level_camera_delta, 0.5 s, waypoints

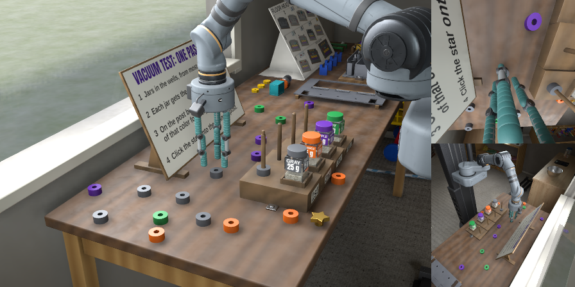R -21 543 1102, 0 100 0, 95 0 33, 43. Base. Camera 590, -2 42 91, 100 4 0

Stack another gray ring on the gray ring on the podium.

R502531499
